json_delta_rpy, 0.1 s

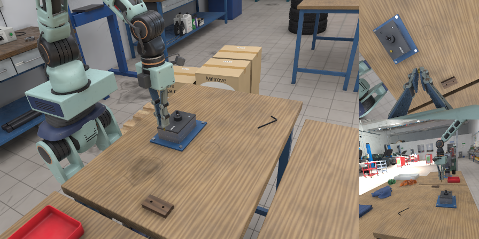R 467 -25 1033, 0 0 -100, 97 -24 0, 8. Base. Camera 928 -588 1477, -49 69 -53, 85 52 -11

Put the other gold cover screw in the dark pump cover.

{"arm": {"position": {"x": -6.4, "y": 18.4, "z": 0.0}, "rotation": {"roll": 0.0, "pitch": 0.1, "yaw": 7.8}, "grip": 0.00}}
